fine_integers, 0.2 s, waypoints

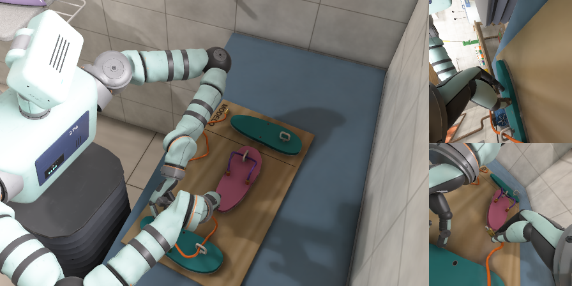R 496 88 875, -5 3 -100, 17 98 3, 0, tips 14 35 106, 13 50 106, 5 37 57. L 409 36 836, 65 -41 -64, 54 84 0, 9, tips 13 -24 104, 13 -55 105, 5 -36 63. Base. Camera 768 -414 1874, -29 56 -78, 87 49 3
49640,8816,87535,-2702,-30777,-470,0,1428,3545,10579,1291,5032,10642,522,3667,5703,40908,3600,83581,6355,21890,-2974,944,1307,-2361,10435,1305,-5492,10486,508,-3636,6256,0,0,0

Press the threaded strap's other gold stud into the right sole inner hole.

49163,8365,87578,-955,-31940,-598,0,1341,4906,10175,1487,3778,10249,524,3708,5721,40906,3579,83548,6359,21897,-2966,934,1291,-2374,10434,1349,-5476,10456,517,-3613,6208,0,1,1
